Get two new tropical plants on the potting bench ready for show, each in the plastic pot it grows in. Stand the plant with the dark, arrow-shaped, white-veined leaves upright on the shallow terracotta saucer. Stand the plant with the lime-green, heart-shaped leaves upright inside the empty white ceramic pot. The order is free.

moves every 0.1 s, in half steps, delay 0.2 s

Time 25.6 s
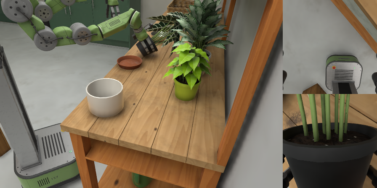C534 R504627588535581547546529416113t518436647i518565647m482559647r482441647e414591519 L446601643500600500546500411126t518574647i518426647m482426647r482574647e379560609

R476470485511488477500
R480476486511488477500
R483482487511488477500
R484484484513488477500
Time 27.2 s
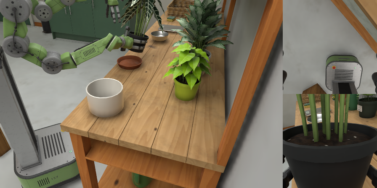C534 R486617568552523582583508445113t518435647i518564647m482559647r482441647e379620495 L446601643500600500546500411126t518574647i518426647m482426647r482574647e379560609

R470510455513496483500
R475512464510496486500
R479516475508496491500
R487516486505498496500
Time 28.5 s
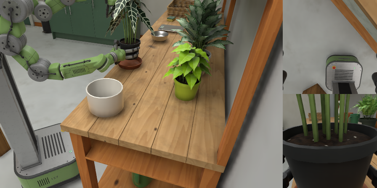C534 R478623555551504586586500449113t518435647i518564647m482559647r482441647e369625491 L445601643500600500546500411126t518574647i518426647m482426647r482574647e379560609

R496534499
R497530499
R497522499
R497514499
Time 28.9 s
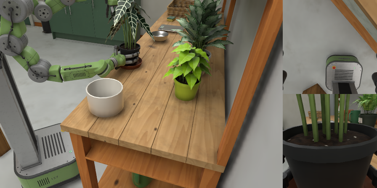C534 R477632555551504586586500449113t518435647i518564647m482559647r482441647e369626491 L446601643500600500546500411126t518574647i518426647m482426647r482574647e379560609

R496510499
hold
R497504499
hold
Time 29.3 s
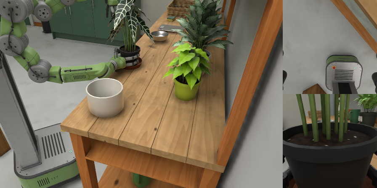C534 R478634555551503586586500449113t518435647i518565647m482559647r482441647e369627491 L445601643500600500546500411126t518574647i518426647m482426647r482574647e379560609

hold
Rt500515502i500477503m500477501r500522501
R495500497t500499500i500499500m500500501r500500501
R488498483i500501500m500501500r500499500
R478496465498500501500t500499500i500501500m500501500r500499500
R464492445496500501500t500498500i500502500m500502500r500498500
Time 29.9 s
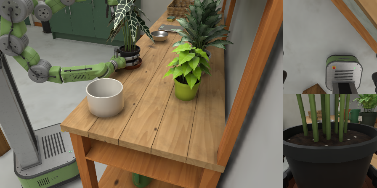C534 R477634554551503586586500449116t518434647i518566647m482560647r482439647e368627491 L446601643500600500546500411126t518574647i518426647m482426647r482574647e379560609

R459488434493498504500t500495500i500507500m500509500r500491500
R470482436484496510500t500492500i500507500m500513500r500487500
R490478444475494515500t500494499m500511499
R513476451470496518500
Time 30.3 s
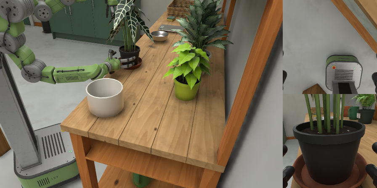C534 R470631541550511586587500450126t518429647i518572647m482568647r482431647e361625490 L445601642500600500546500411126t518574647i518426647m482426647r482574647e379560609

R530476452470504517500r500499500
R540476444477516514500
R543478439485526511500
R541482440490532508500
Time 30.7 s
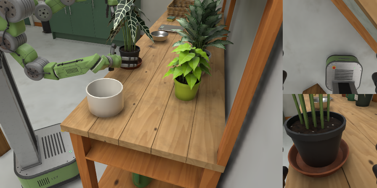C534 R475627529550534580585500447126t518425646i518574647m482574647r482426647e369622490 L446601643500600500546500411126t518574647i518426647m482426647r482574647e379560609

R540484442492534503500e506502498
R540488444496536501500e502504499
R539492447500536500500e500504500
R538496449501536497500
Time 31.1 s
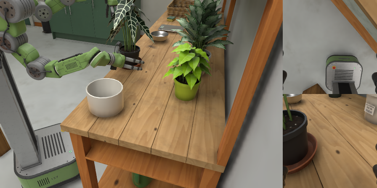C534 R485625516566540564569500428126t518425646i518573647m482574646r482426647e371622489 L445601642500600500546500411126t518574647i518426647m482426647r482574647e379560609

R536500450503536495500
R534502450502536493500
R533504453503536490500
R531506456502536489500
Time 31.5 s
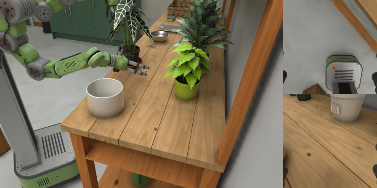C534 R494625504581537545548500412126t518425646i518573647m482574646r482426647e370622489 L445601643500600500546500411126t518574647i518426647m482426647r482574647e379560609

R531510456502534489500
R534514457504534486500
R535518459503534484500
R535522459503534484500
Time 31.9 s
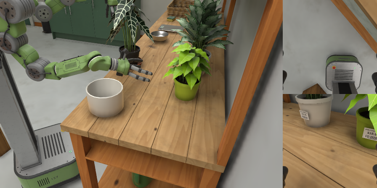C534 R502627494593529524525500403126t518425646i518573647m482574646r482426647e369624490 L445601643500600500546500411126t518574647i518426647m482426647r482574647e379560609

R536524458501534483500
R542524461500532481500
R547526463500528481500
R551524470499522484500
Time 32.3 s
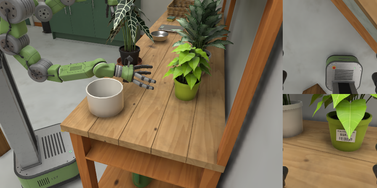C534 R512631484598518500500500400126t518425646i518573647m482574646r482426647e373625490 L445601643500600500546500411126t518574647i518426647m482426647r482574647e379560609

R552520478497516486500
R544514487499510490500
R533506491
R516500497
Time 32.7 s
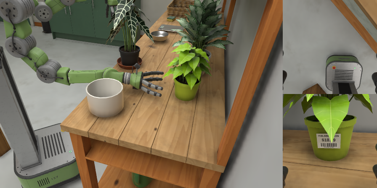C534 R523636478599508488488500401126t518425646i518573647m482574646r482426647e384627489 L446601643500600500546500411126t518574647i518426647m482426647r482574647e379560609

hold
R496498501
hold
R502500499
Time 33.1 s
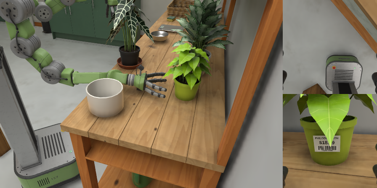C534 R525636478599507487487500401126t518425646i518573647m482574646r482426647e386627489 L445601642500600500546500411126t518574647i518426647m482426647r482574647e379560609

R520504495
R538504493
R551504493499498498500
R552504493
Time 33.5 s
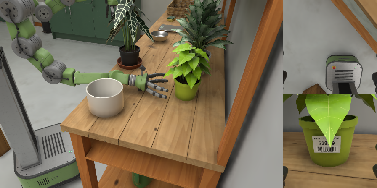C534 R530637477599507487487500401126t518425646i518573647m482574646r482426647e391626489 L445601643500600500546500411126t518574647i518426647m482426647r482574647e379560609

R552500493500498500500
R549498494
R539498495
R528498497
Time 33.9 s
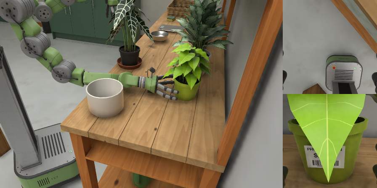C534 R542638476599506489489500401126t518425646i518573647m482574646r482426647e403624488 L446601642500600500546500411126t518574647i518426647m482426647r482574647e379560609

R515496499
hold
hold
hold
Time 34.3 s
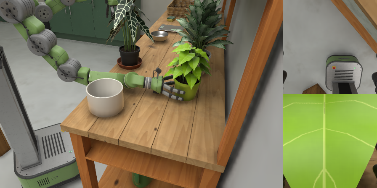C534 R546638475599506489489500401126t518425646i518573647m482574646r482426647e407622487 L446601642500600500546500411126t518574647i518426647m482426647r482574647e379560609

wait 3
R496496501
hold
R496494501
hold
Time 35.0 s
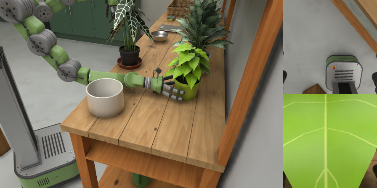C534 R546638475599507489489500401126t518425646i518573647m482574646r482426647e407622487 L446601642500600500546500411126t518574647i518426647m482426647r482574647e379560609

hold
Rt500506500i500496499m500495500r500505499
hold
Rt500506500i500496499m500495500
Rt500504500i500496500m500495500r500505500
Rt500503500i500495500m500495500r500506500
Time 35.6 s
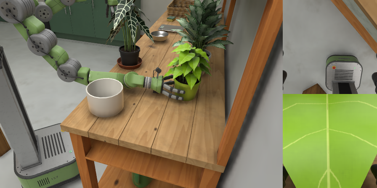C534 R546638475599506489489500401122t518431646i518569647m482569647r482431647e407622487 L446601642500600500546500411126t518574647i518426647m482426647r482574647e379560609

Rt500503500i500495500m500495500r500506500
Rt500503500i500495500m500496500r500505500
Rt500503500i500495500m500496500r500505500
Rt500498500i500499500m500496500r500506500
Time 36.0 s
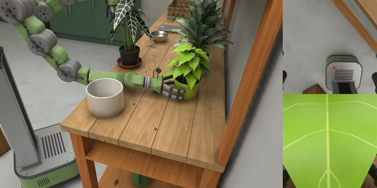C534 R546638475599506489489500401112t518435646i518563647m482562647r482438646e407622487 L446601642500600500546500411126t518574647i518426647m482426647r482574647e379560609

Rm500496500r500506500
Rm500495500r500506500
Rm500495500r500501500
Rt500502500m500499500r500502500
Rt500515502i500483502m500485501r500517501
Rt500525502i500467501m500469499r500533499
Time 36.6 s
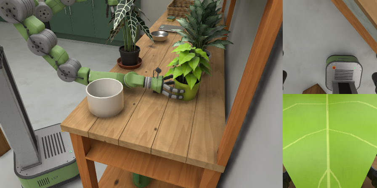C534 R546638475599506489489500401114t518433646i518563646m482557647r482442646e407622487 L446601642500600500546500411126t518574647i518426647m482426647r482574647e379560609

Rt500532501i500455498m500457496r500544495
R495488497
R489476493
R480456492500504500500
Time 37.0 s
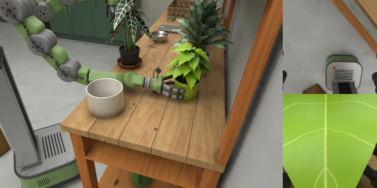C534 R546638475599507489489500401106t518438647i518560647m482555647r482445647e407622487 L446601642500600500546500411126t518574647i518426647m482426647r482574647e379560609

R469436489500508500500r500541494
R459420491499510498500
R449412492499510496500
R444414490501508496500
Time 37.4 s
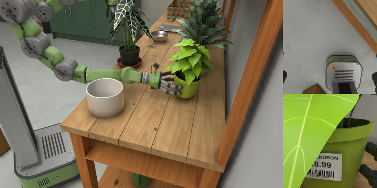C534 R541628473598508484484500401100t518441647i518557648m482552647r482447647e401622488 L446601642500600500546500411126t518574647i518426647m482426647r482574647e379560609

R443418488
R440424484499494498500
R435428478499486498500
R430436473501478496500
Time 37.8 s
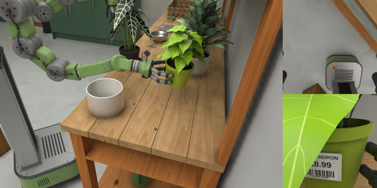C534 R528612471598509483483500402100t518441647i518557648m482552647r482447647e391622488 L446601642500600500546500411126t518574647i518426647m482426647r482574647e379560609

R427444472501472496500
R424454469499470496500
R421462468499470496500
R418472469501470496500
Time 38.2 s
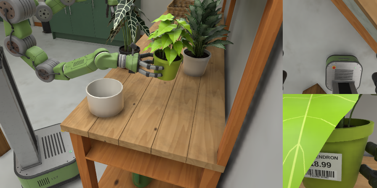C534 R513602465600509502502500400100t518441647i518557648m482552647r482447647e381623485 L445601642500600500546500411126t518574647i518426647m482426647r482574647e379560609

R415478468501470496500
R414484466501472497500
R414488466501472497500
R413492468501474497500
